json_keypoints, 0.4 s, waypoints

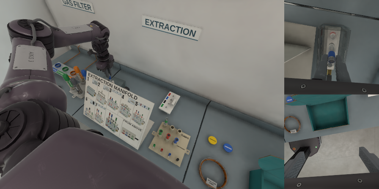R 352 -485 479, 0 0 -100, 0 -100 0, 110. L 473 571 168, 0 0 -100, 99 17 0, 15. Base. Head 36 52. Camera 116 45 726, 50 36 -79, 59 -81 0
{"right": {"points": [351.7, -484.7, 598.5, 351.5, -419.6, 478.6, 351.5, -549.6, 478.5]}, "left": {"points": [472.8, 571.1, 287.8, 489.9, 573.8, 167.8, 455.3, 567.9, 167.8]}, "base": [0.0, 0.0, 0.000], "head": [0.628, 0.907]}

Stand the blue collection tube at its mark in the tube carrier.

{"right": {"points": [351.6, -484.8, 598.2, 351.4, -419.6, 478.2, 351.5, -549.6, 478.1]}, "left": {"points": [472.6, 570.9, 265.4, 487.7, 573.3, 145.4, 457.3, 568.1, 145.4]}, "head": [0.626, 0.906]}
